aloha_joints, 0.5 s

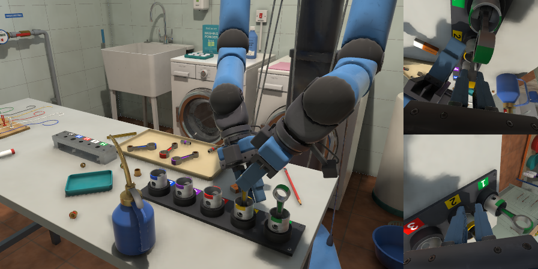R joints -33 19 64 24 -51 21, 530 156 50, 28 55 -79, -12 83 54, 18. L joints 8 19 75 35 -94 -86, 566 157 109, 8 -56 -82, 99 16 -2, 14. Torso joints 791. Base. Camera 1036 437 441, -70 -59 -40, -64 77 0
[0.141, 0.336, 1.315, 0.607, -1.641, -1.504, 0.15, -0.568, 0.328, 1.116, 0.416, -0.898, 0.358, 0.19, 0.791, 0.000, 0.000, 0.000]

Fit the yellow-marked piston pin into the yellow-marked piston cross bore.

[0.141, 0.319, 1.342, 0.606, -1.631, -1.500, 0.27, -0.579, 0.288, 1.181, 0.401, -0.909, 0.380, 0.19, 0.791, 0.000, 0.000, 0.000]
